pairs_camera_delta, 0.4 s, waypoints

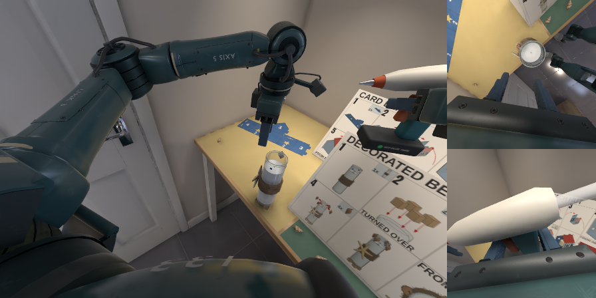R 362 -84 342, 17 -29 94, 98 13 -14, 55. L 109 -38 466, 0 73 68, -37 63 -68, 50. Base. Camera 566, 0 -73 -69

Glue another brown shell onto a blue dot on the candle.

R: position x=+0 y=+0 z=+0 rotation rx=+0.7 ry=-0.1 rz=+0.3 grip=-3 | L: position x=+0 y=+0 z=-1 rotation rx=-0.1 ry=+0.0 rz=-0.5 | base forward=-30 left=-14 turn_left=-6.6
